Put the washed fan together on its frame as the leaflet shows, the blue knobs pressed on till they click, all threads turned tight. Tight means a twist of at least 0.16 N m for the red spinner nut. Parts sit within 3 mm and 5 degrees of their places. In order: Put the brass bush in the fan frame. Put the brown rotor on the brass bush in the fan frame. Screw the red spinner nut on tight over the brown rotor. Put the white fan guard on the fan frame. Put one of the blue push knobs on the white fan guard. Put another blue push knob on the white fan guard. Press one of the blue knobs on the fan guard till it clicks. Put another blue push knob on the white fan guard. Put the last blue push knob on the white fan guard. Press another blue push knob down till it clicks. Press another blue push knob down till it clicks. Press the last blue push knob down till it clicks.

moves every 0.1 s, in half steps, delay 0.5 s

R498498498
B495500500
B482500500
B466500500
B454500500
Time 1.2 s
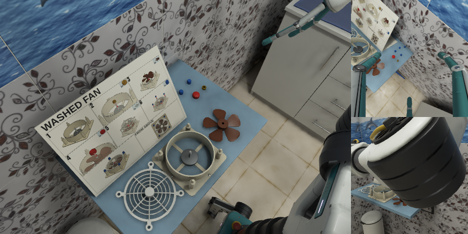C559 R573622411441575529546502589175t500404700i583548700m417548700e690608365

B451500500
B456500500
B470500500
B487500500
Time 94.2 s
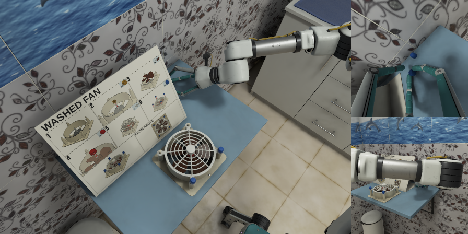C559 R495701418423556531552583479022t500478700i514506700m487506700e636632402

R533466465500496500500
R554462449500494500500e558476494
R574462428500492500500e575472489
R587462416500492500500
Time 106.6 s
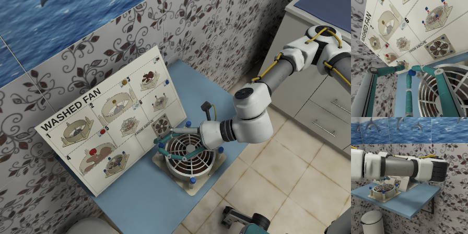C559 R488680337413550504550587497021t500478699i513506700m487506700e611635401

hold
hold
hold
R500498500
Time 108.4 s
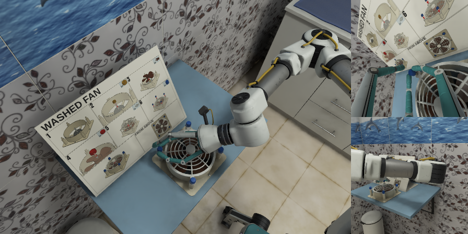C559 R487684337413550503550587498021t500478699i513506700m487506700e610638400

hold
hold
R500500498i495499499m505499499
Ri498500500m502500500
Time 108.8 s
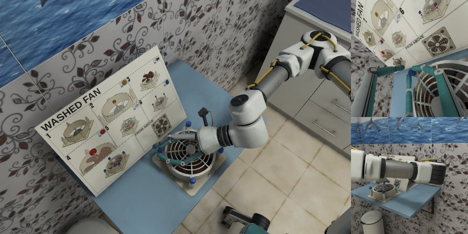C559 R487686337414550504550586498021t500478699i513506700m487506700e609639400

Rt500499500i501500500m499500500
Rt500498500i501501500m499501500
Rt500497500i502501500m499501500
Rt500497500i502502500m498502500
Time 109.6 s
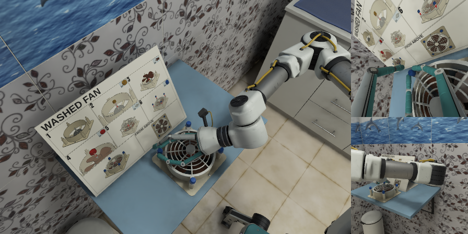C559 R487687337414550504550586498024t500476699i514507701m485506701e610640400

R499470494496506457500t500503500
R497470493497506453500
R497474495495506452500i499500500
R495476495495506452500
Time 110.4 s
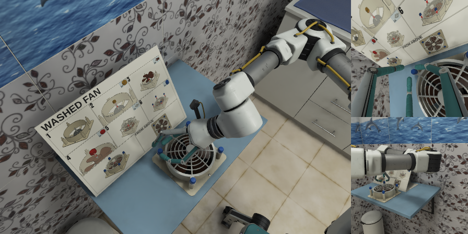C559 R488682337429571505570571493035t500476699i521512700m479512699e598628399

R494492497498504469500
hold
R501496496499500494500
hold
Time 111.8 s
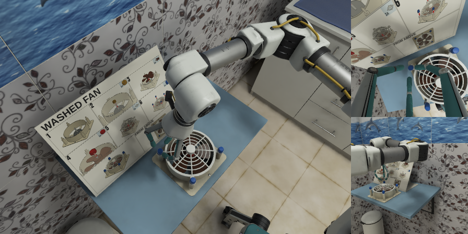C559 R489680337471596504595529486034t500477699i520512700m479512699e577618390

Rt500504497i498499499m503499499
Rt500489508i496496495m501501496
Rt500464520i503497480m497504479
Rt500443522i509498454m492508453
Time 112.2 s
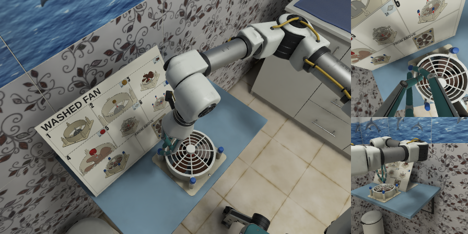C559 R489680337471596504594530486037t500552692i507510712m491505712e577618390

Rt500444514i515502440m486512442
Ri514502455m486512459
Rt500475505i505504476
Rt500490501i503501494m497503494
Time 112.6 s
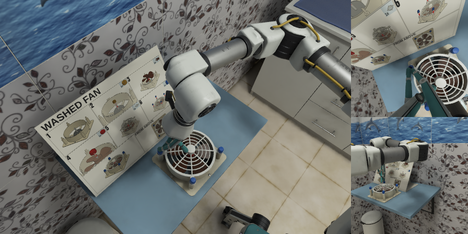C559 R489680337471596504594530486043t500572679i499508712m499497711e577618390

Rt500493500i501500498m499501498
R501500496
R496510497t500498500
R492524497
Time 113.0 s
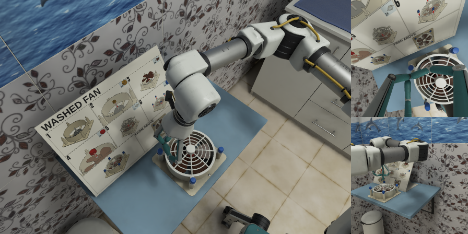C559 R489680337471596504594529486012t500512699i511507653m489505652e577618390

R492532497
R496534497
R500534498
R500532498e506512503
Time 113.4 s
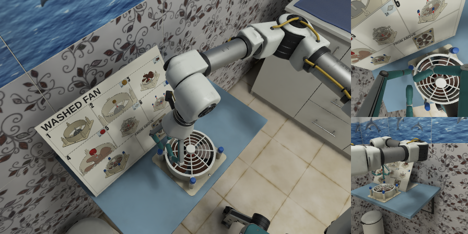C559 R489680337471596504594530486008t500500699i513508646m486508646e577618390

R502532498
hold
hold
Rt500501502
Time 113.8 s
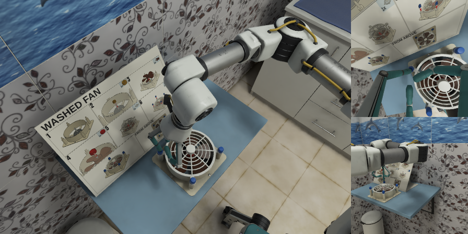C559 R488684336471596504595529486008t500500699i513508646m486508646e577621390

hold
hold
R502506498t500500502
R504486501
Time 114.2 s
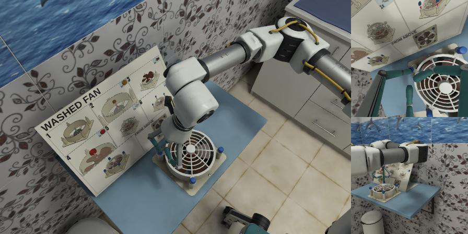C559 R488685336469595504594531486008t500500698i513508646m486508646e577621390

R517474515t500500502
R536468535
R562470560t500500499
R581482578
R589494592
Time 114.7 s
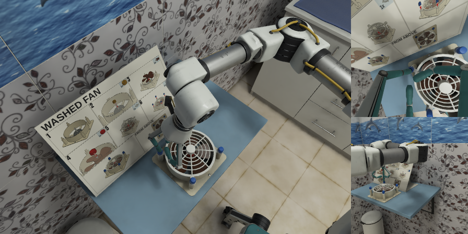C559 R488685336469595504594531486008t500500699i513508646m486508646e577621390

R591500592
R580508582
R564516563
R540524538
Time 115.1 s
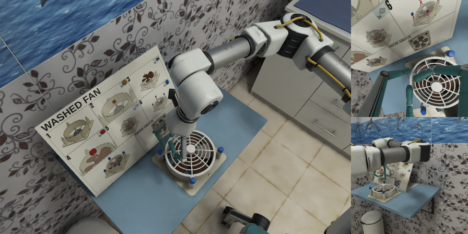C559 R492681341471595504594530486008t500500701i513508646m486508646e583619393

R517528515e531508506
R506532503
R501534496
R501532496
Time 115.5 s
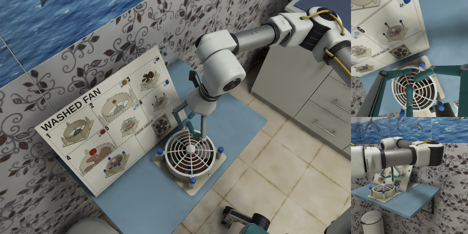C559 R507681357470595504594530486008t500500700i513508646m486508646e603620401

hold
hold
R502506498t500500502
R503484494
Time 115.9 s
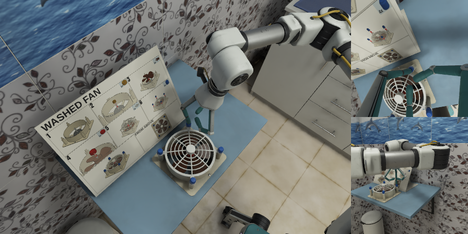C559 R512685362470595504594530486008t500500699i513508646m486508646e610621402

R502468478t500500502
R500456453
R502456421
R504470399t500500499
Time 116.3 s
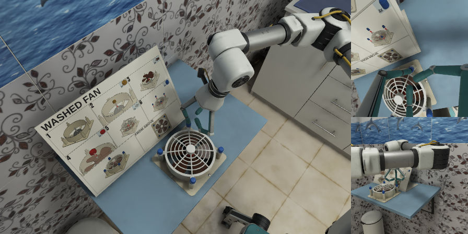C559 R512685362469595505594531486008t500500698i513508646m486508646e610622402

R503484387
R503490383e429484479
R504494381
R506498379
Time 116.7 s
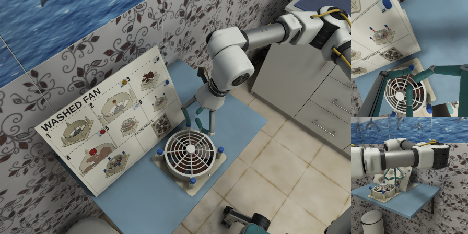C559 R512682359471595504594530486008t500500700i513508646m486508646e609620402

R504506379
R503510385
R502522399
R503530417
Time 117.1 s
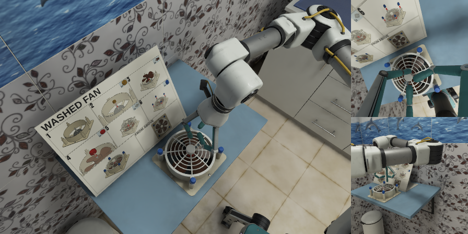C559 R512678345471595504594530486008t500500700i513508646m486508646e597618399

R504536448
R503536474
R504536491
R501534496
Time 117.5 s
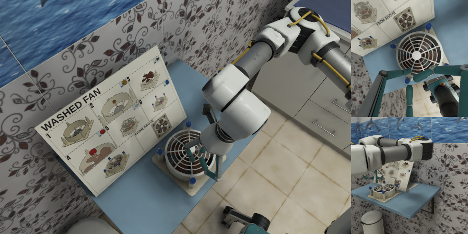C559 R513679323471596504594530486008t500500699i513508646m486508646e582616393

R502532498
Rt500501501
Rt500502501
Rt500503501
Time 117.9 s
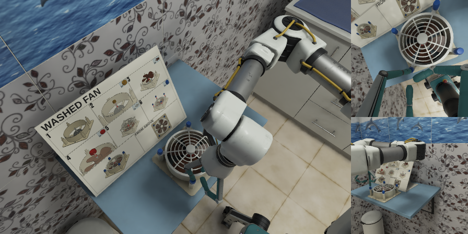C559 R513684312471596504595529486008t500500699i513508646m486508646e574619388

hold
Rt500504502
R501514496
R501488496
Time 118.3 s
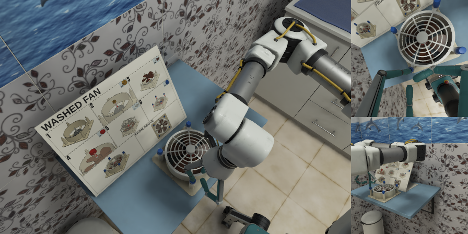C559 R513685312469595504594531486009t500499698i513508646m486508646e574620388

R503472496500500500500t500502502
R503464496499500508500
R503454496500500520500t500499500e527474517
R498448498500498533500t500498499
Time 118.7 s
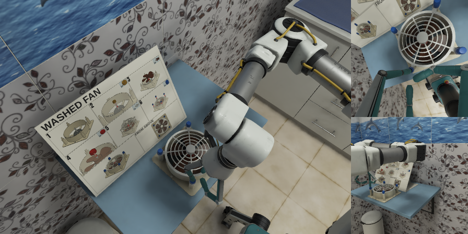C559 R513685312469595504594531486008t500500698i513508646m486508646e574620388

R488440500501498541500
R478428500500498545500t500499499
R472420499500500547500
R468414498500500547500
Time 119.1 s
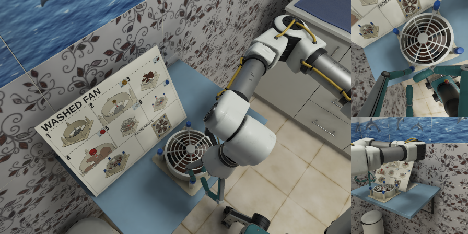C559 R513681312468595504593533486009t500502701i513508646m486508646e574618388

R468420498500500547500
R472430499500498545500
R478444500501498541500e534496514
R484458497502498535500
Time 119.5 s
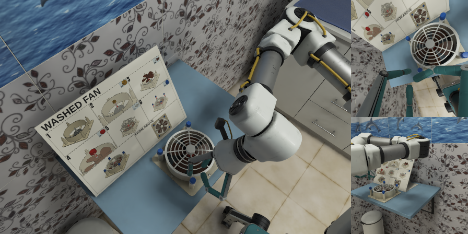C559 R509671313447585504584553486008t500500700i513508646m486508646e579614391

R491472496502500525500
R495486495499500514500
hold
hold
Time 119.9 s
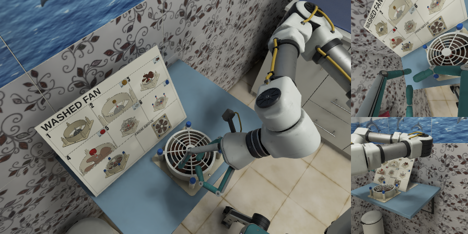C559 R503657313427568503567573486008t500500700i513508646m486508646e584611394

hold
hold
hold
hold
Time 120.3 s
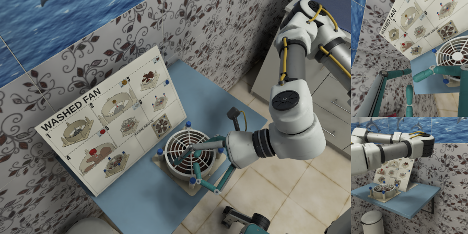C559 R500652313418558503557581487008t500500700i513508646m486508646e586611395

R501500496
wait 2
Rt500495502i502501505m498501505
Rt500472507i513507528m487507528
Rt500438507i539522548m461522548
Rt500428501i556532544m444532544
Rt500435493i548528524m452528524
Rt500463492
Ri513508500m487508500
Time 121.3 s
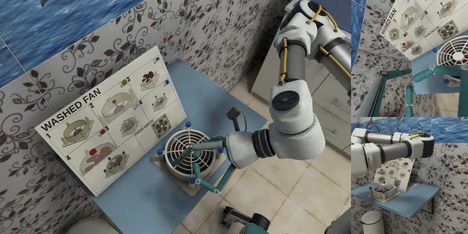C559 R500652313418557503556581487009t500499700i514508647m486508647e586611395

hold
hold
hold
hold
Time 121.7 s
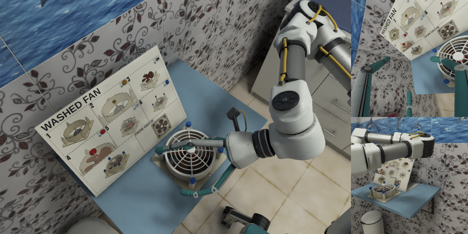C559 R500652313418557503556581487148t500420704i570540700m430540700e586612395

hold
hold
hold
hold
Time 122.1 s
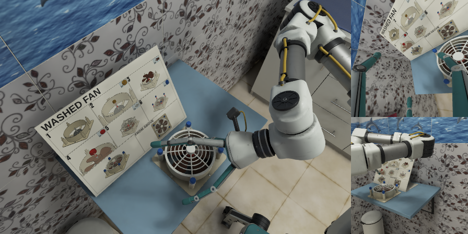C559 R500652313418557503556581487175t500404699i583548700m417548700e586611395

hold
hold
hold
hold
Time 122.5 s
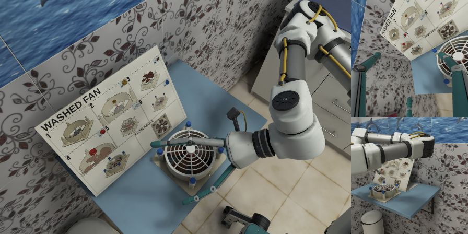C559 R500652313418557503556581487175t500403699i583548700m416548699e586611395

hold
hold
hold
hold
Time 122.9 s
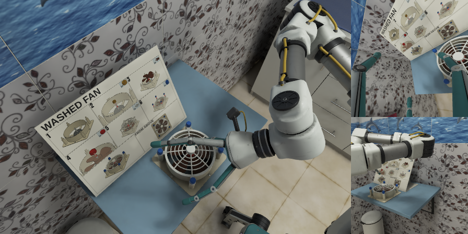C559 R500652313418557503556581487175t500403699i583548700m416548699e586611395

done
